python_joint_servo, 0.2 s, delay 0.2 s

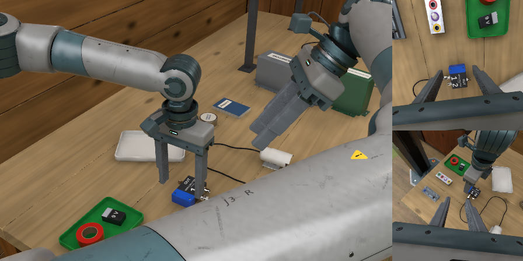R joints 105 45 -103 69 134 -95 89, 642 -296 239, -28 49 -83, 90 44 -4, 40. L joints 91 -5 -99 68 94 -81 71, 630 -138 60, 0 0 -100, 3 100 0, 79. Torso joints 654. Camera 72 -470 653, 73 38 -57, 47 -88 1
right.servo_j([1.825, 0.788, -1.797, 1.205, 2.344, -1.655, 1.559])
right.gripper.move(0.040)
left.servo_j([1.584, -0.084, -1.736, 1.188, 1.644, -1.421, 1.233])
left.gripper.move(0.079)
torso.move(0.654)

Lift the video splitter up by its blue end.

right.servo_j([1.827, 0.788, -1.797, 1.205, 2.345, -1.656, 1.560])
left.servo_j([1.539, -0.101, -1.777, 1.155, 1.617, -1.373, 1.217])
torso.move(0.653)
